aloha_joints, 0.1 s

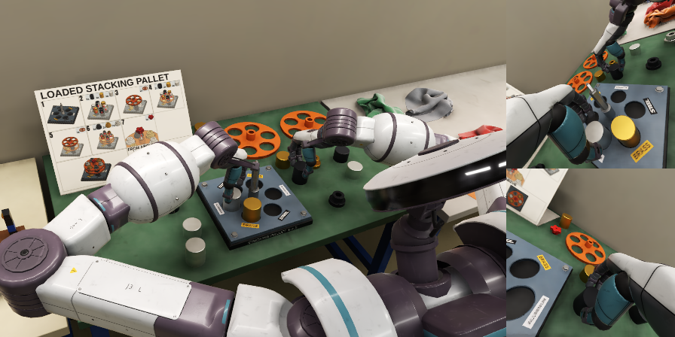R joints 109 47 -71 119 -132 87 -114, 745 -126 57, 1 0 -100, 100 0 1, 41, tips 22 28 153, 34 88 154, 9 90 154. L joints 124 59 -83 125 72 -63 34, 673 131 97, 0 0 -100, -81 58 0, 56, tips 22 -20 153, 34 -96 155, 9 -97 155. Torso joints 279. Base. Camera -185 485 921, 70 -34 -63, -37 -92 8
[2.171, 1.026, -1.455, 2.174, 1.259, -1.102, 0.598, 0.47, 0.022, -0.020, 0.153, 0.034, -0.096, 0.155, 0.009, -0.097, 0.155, 1.907, 0.823, -1.232, 2.071, -2.296, 1.513, -1.984, 0.34, 0.022, 0.028, 0.153, 0.034, 0.088, 0.154, 0.009, 0.090, 0.154, 0.279, 0.000, 0.000, 0.000]

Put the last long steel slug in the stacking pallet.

[2.192, 1.051, -1.451, 2.147, 1.311, -1.098, 0.540, 0.46, 0.022, -0.020, 0.153, 0.034, -0.095, 0.155, 0.009, -0.095, 0.154, 1.914, 0.820, -1.228, 2.072, -2.288, 1.522, -1.985, 0.22, 0.024, 0.060, 0.144, 0.032, 0.072, 0.151, 0.008, 0.073, 0.149, 0.281, 0.000, 0.000, 0.000]
